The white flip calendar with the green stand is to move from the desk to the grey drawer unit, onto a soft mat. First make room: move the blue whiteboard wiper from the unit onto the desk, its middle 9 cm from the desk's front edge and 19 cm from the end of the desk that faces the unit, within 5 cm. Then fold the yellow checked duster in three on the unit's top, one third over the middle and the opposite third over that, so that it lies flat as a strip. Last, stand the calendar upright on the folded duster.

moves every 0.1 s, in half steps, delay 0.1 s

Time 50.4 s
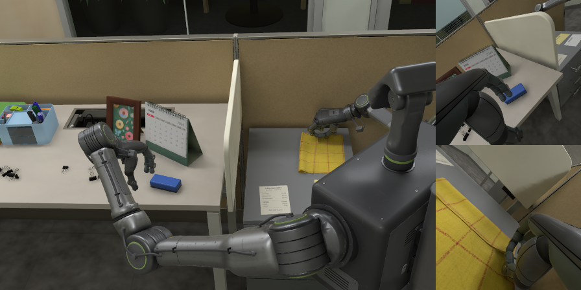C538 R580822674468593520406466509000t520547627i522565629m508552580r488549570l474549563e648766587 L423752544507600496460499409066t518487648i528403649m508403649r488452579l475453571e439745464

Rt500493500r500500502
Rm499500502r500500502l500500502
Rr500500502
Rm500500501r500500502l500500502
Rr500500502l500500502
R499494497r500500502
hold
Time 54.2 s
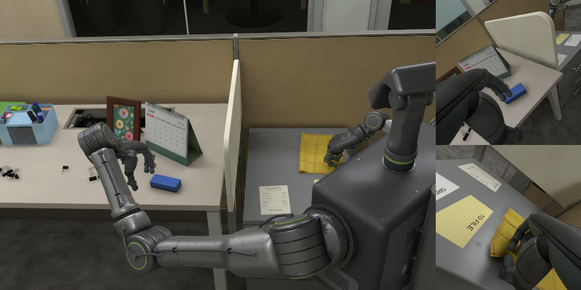C538 R593826629495600501401495513000t520541627i522565629m508552588r488548579l474547571e676777564 L423752543507600496460499409066t518487648i528403649m508403649r488452579l475453571e439745464

Rt500504500i500496500
R501502498t500504500i500496499
R500492500t500499500i500499500
R497476501499500497500t501503498i501496498m500500499r500500499l501500499
R490458506498500490500t501507496i501493496m500500496r500500496l501500497
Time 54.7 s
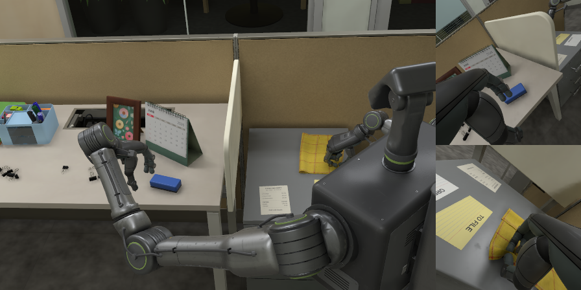C538 R592825629495600501401495513000t520544628i522562630m508552588r488548579l474547571e675777565 L423752544507600496460499409066t518487648i528403649m508403649r488452579l475453571e439745464

R486444511497500483500t502510496i502491495
R482440513497500480500m500500496r500500496l501500497
R484448514498500479500t501509496m500500496r500500496l501501497
R488462510t501509495i501491495m500500496
R493478505498500490500m500500496r500500497l500500497
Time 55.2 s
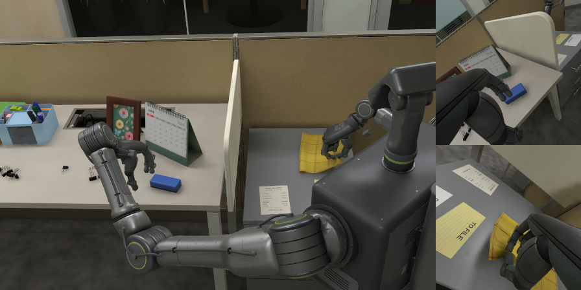C538 R590816631506600499401506513000t521545628i524562630m508552582r488548573l475547566e670774571 L423752544507600496460499409066t518487648i528403649m508403649r488452579l475453571e439745464

Rm500500496r500501497l500500497
Rm500500496r500501497
Rm500500497r500501497l500501497
Rm500501497
R493488505501500498500r499501498
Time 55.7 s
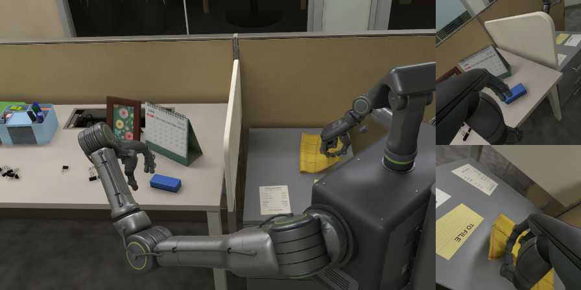C538 R589814632509600499401509513000t521545628i525561630m508552576r489548569l475548562e668773573 L423752544507600496460499409066t518487648i528403649m508403649r488452579l475453571e439745464

R479470519499500493500m500502499l500501499
R459460531499500488500r499502499
R443458541498500486500r500502499l500501499
R432474537498500486500
R424496531498500486500
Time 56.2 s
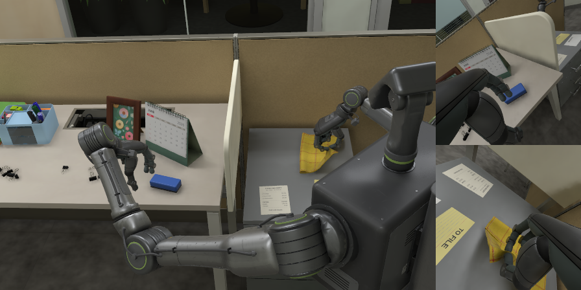C538 R583809637515599498402515513000t521545628i525561630m508554575r488550567l474549561e659772579 L423752544507600496460499409066t518487648i528403649m508403649r488452579l475453571e439745464

R423518514499500488500
R423534497499500488500
R428540479500500491500
R434544462501500494500
R442540455501500494500
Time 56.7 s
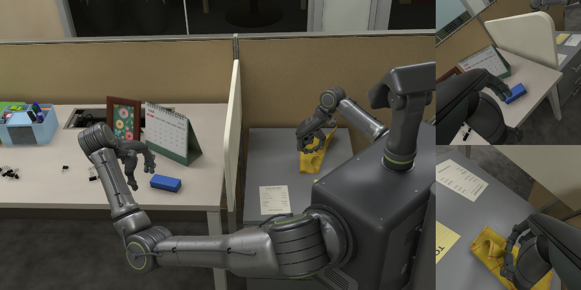C538 R568814638523597496404523513000t521545628i525561630m508554575r488551567l474549560e638775581 L423752544507600496460499409066t518487648i528403649m508403649r488452579l475453571e439745464

R452536453
R465526464
R481514477501500498500
hold
R498500495
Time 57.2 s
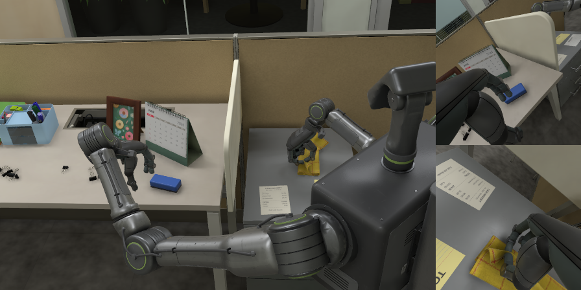C538 R561820631525597497404526513000t521545628i525561630m508554575r488551567l474549560e629782575 L423752543507600496460499409066t518487648i528403649m508403649r488452579l475453571e439745464

hold
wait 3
Ri499492495
Rt500503497i498498497m500499504r500499502l501499502
Rt499493501i497510500m500497509r500498505l501498507
Rt500489501i498515500m500499508r500498507l501498506
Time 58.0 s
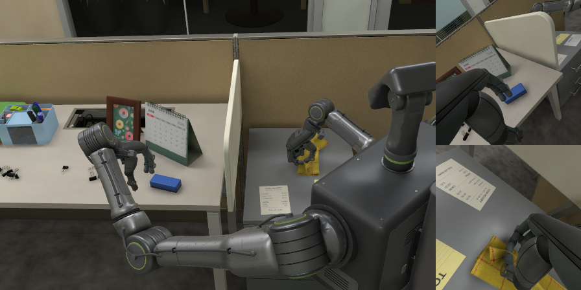C538 R560820631525597497404526513000t520544628i523562629m508554576r488550567l474549561e628782574 L423752543507600496460499409066t518487648i528403649m508403649r488452579l475453571e439745464

Rt500488502i498517501m500500505l501498508
Rt500493500i498510500m500500503l500499505
Ri499504500m499500505r500500502l500499503
Rr500500502l500500501
R500496500r500500502
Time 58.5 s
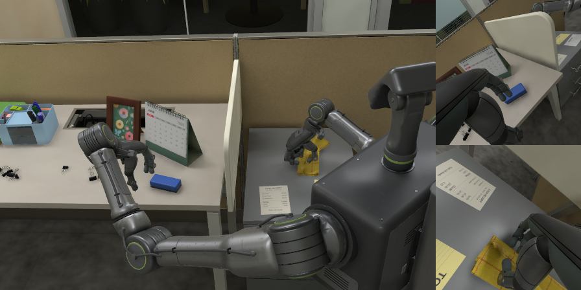C538 R560820631525597497404526513015t520533628i520579629m508552586r488548574l474546570e628782574 L423752543507600496460499409066t518487648i528403649m508403649r488452579l475453571e439745464

Rm500500501r500500502
Rr500500502
Rr500500502
R501490498
R504468502
R512452513503506504500
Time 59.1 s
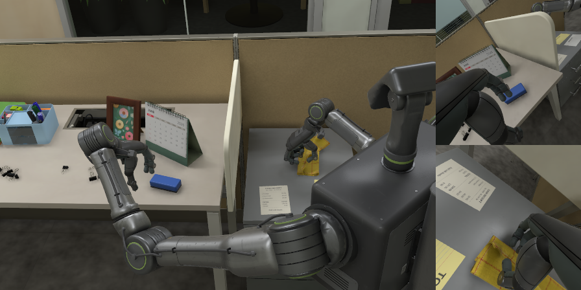C538 R560820631525597497404526513015t520533628i520579629m507552588r488548578l474546571e628782574 L423752544507600496460499409066t518487648i528403649m508403649r488452579l475453571e439745464

R532450539503518511500
R552462565507532517500
R569480585510542523500
R577492596511546526500
R580500599513548527500
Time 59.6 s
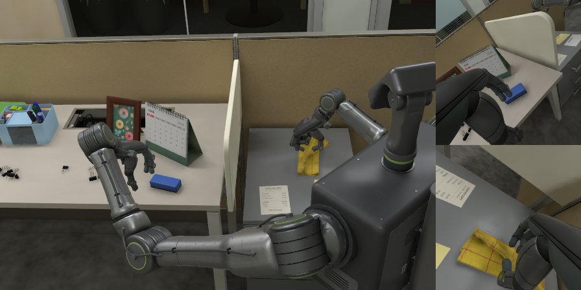C538 R568812642516599497406516530015t520533628i520579629m507552588r488548578l474546571e638777579 L423752544507600496460499409066t518487648i528403649m508403649r488452579l475453571e439745464

R580502602515548528500
R581508600515550528500
R576518593514546525500
R560544571511536522500
R541564548509524514500
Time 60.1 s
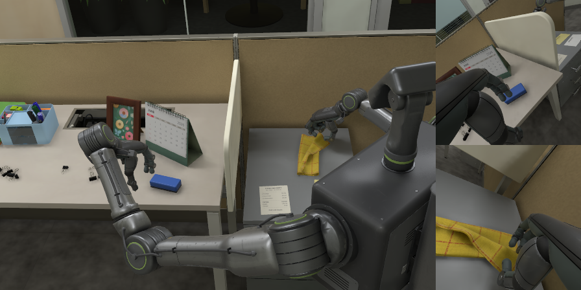C538 R582814662497600503420496560015t520533628i520579629m507552588r488548578l474546571e655772580 L423752543507600496460499409066t518487648i528403649m508403649r488452579l475453571e439745464

R523568525505514507500
R511556510
R502534501
hold
hold
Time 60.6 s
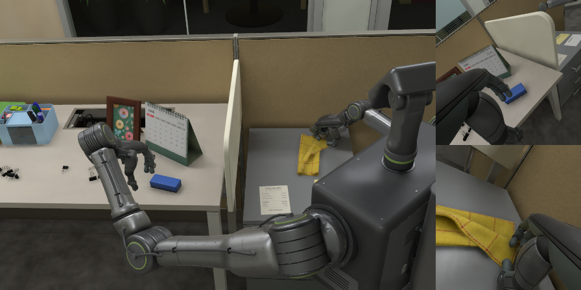C538 R586825667493600506425491566015t520533628i520579629m507552588r488548578l474546571e656774577 L423752544507600496460499409066t518487648i528403649m508403649r488452579l475453571e439745464

R501502498
Ri500499500
hold
R505490494
R511476488t500499501
R513484484501500498500
R510504485
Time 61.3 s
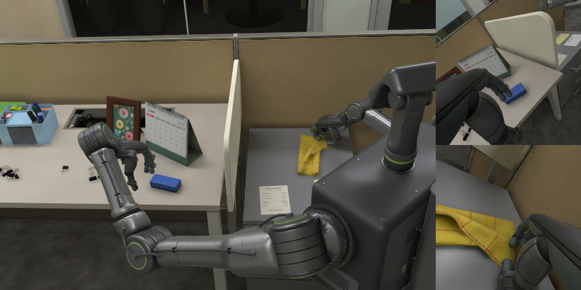C538 R586824667493600506426491566015t520533628i520579630m507552588r488548578l474546571e657774577 L423752544507600496460499409066t518487648i528403649m508403649r488452579l475453571e439745464

R506518488
hold
hold
hold
R498504499t501500501
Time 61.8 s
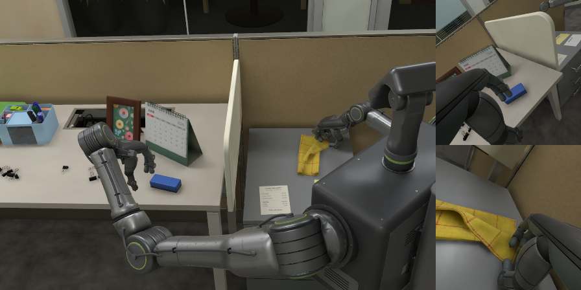C538 R588825665494600506425491566014t520533627i520579630m507552588r488548578l474546571e659775576 L423752543507600496460499409066t518487648i528403649m508403649r488452579l475453571e439745464

R496506503t501503501i501496500
R494506504t501504501i501495500
R493504505
R494504504i500495500
R494504504i500495500
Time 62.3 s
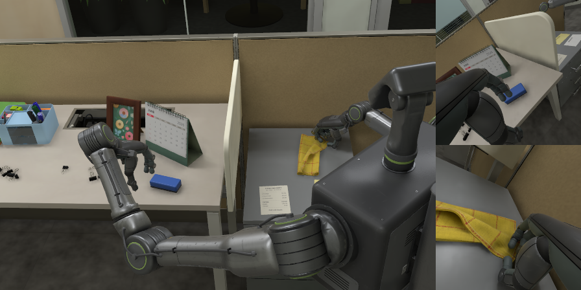C538 R587826666494600506425491566008t521538627i521574630m507552588r488548578l474546571e657775576 L423752543507600496460499409066t518487648i528403649m508403649r488452579l475453571e439745464

R494504504t500500501i500495500
R494504504t500501501i501495500
R495504504t500502501i501495500
R495504504t500502501i501495500
Rt500503501i500496500
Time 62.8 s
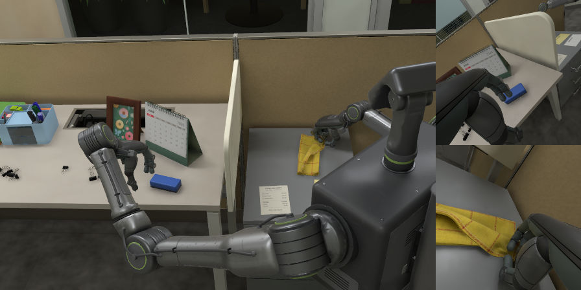C538 R585826667494600506425491566001t521541627i522567629m507552588r488548578l474546571e656775577 L423752543507600496460499409066t518487648i528403649m508403649r488452579l475453571e439745464

Rt500503501i500496500
Rt500503501i500496500
R499500497498500499500t500503501i500496500
R495482497497500496500t500503501i501496500
R488460496494498490500t500504501i501496500
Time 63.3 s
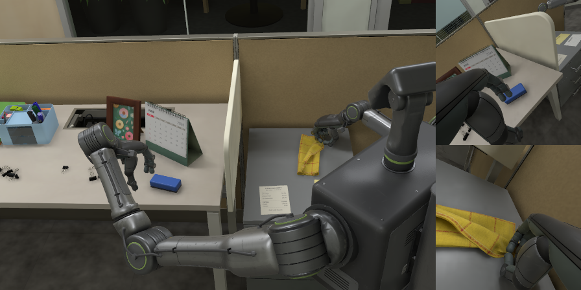C538 R585826667494600506425491566000t521545628i522563630m507552588r488548578l474546571e655775577 L423752543507600496460499409066t518487648i528403649m508403649r488452579l475453571e439745464

R471440499490492479500t500505500i501495499
R454430501487486469500t500502499i500497499
R438440511490480459500t501506497i501494496m500500498r500500498l501500499
R430462523496474455500t501510494i502490493m500500496r500500496l501500497
R429490533504468457500t501511494i502489493
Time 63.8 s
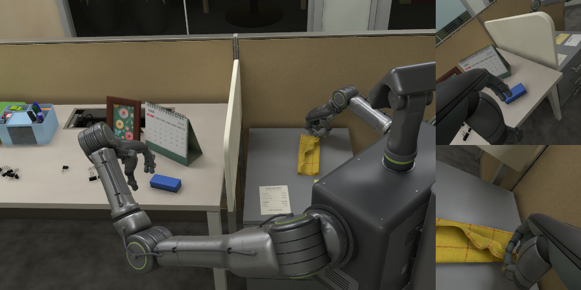C538 R578816668511599500421509560000t521545629i523562631m507552587r488548577l475546570e645770584 L423752544507600496460499409066t518487648i528403649m508403649r488452579l475453571e439745464

R436514541508464462500m500500496r500500497l501501497
R448532541509464469500m500500496r500500497l501501497
R459538535508468475500r500500497
R475528523508478484500m500500496r500500497l500500497
Rm500500496r500501497l500500497
